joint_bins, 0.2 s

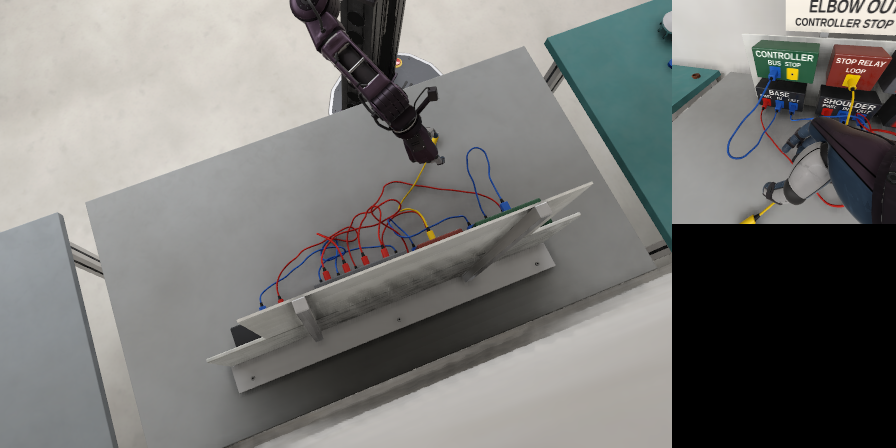R joints -50 45 47 102 80 -51 33, 279 -474 994, 26 56 -78, 68 -68 -27, 28, tips 12 11 104, 12 67 105, 6 36 62, -8 34 55, -18 32 50. Torso joints 825. Base. Camera 338 -1033 2058, -16 26 -95, 88 48 -2

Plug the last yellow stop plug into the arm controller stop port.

133 124 123 119 151 125 75 90 128 128 128 128 128 128 128 128 128 128 128 128 128 128 128 128 128 128 128
